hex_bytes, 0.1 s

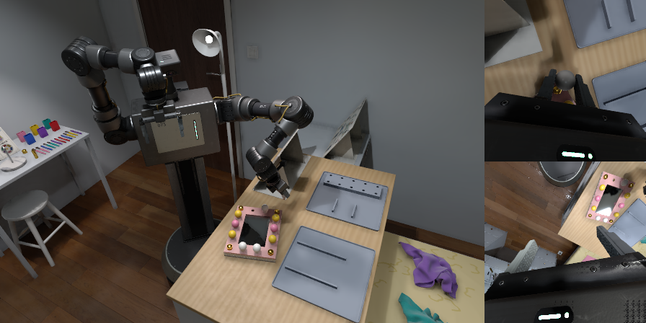R -307 548 933, 0 100 0, 96 0 27, 110. L 135 959 1063, 41 88 25, 54 -1 -84, 33. Base. Camera 1100, -4 59 81, 100 6 0

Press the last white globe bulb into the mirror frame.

8007FC8008008008000007177587AD800800800C9D800800800
